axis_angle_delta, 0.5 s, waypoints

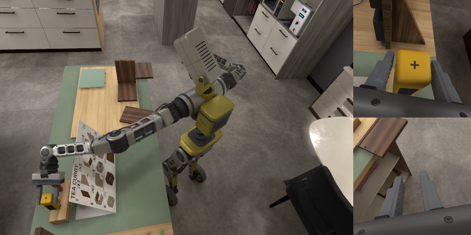R 480 -276 1075, 73 13 -67, 17 -99 0, 24. L 61 861 1065, -64 49 -59, 60 80 0, 52. Base. Camera -441 701 2019, 43 -47 -77, -64 -76 11

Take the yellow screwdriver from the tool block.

right position: 0.0 0.0 0.0
left position: 0.0 0.2 0.0; rotation: 0.05 0.02 1.00 7.2
base: 0.0 0.0 0.0
